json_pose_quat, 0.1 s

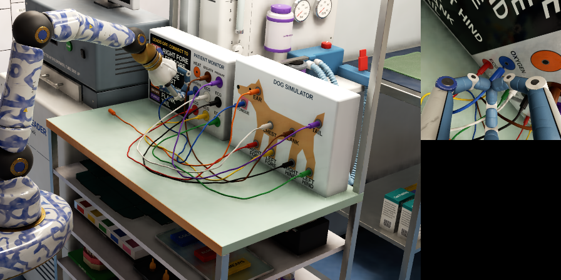R 623 33 117, 67 -6 -74, 29 -89 34, 3, tips 0 -10 133, 8 5 132, -8 6 134. Base. Camera -543 -1580 842, 57 72 -40, 80 -60 5
{"arm": {"position": [0.623, 0.033, 0.117], "rotation": [0.109, 0.910, 0.203, 0.346], "gripper": 0.003, "thumb": [0.000, -0.010, 0.133], "index": [0.008, 0.005, 0.132], "middle": [-0.008, 0.006, 0.134]}, "base": [0.000, 0.000, 0.000]}

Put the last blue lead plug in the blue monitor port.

{"arm": {"position": [0.628, 0.033, 0.118], "rotation": [0.108, 0.905, 0.208, 0.354], "gripper": 0.000, "thumb": [0.000, -0.007, 0.131], "index": [0.009, 0.006, 0.132], "middle": [-0.005, 0.003, 0.131]}}
